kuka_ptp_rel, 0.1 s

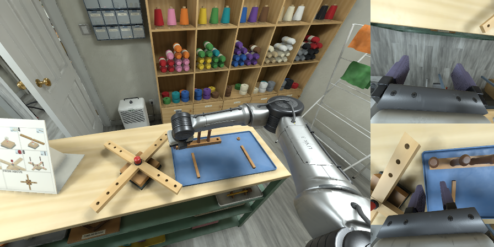R joints 89 62 -96 113 66 -80 -96, 526 -354 966, 32 -18 -93, -51 -86 -1, 34. L joints 109 49 -102 92 -78 76 2, 595 270 1105, 21 -19 -96, -64 -77 1, 94. Torso joints 393. Base. Camera 216 -62 1469, 50 -54 -67, -73 -68 0

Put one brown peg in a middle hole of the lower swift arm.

R: PTP_REL {A1 -0.42, A2 0.01, A3 -0.14, A4 -0.68, A5 -0.32, A6 0.50, A7 -0.22}
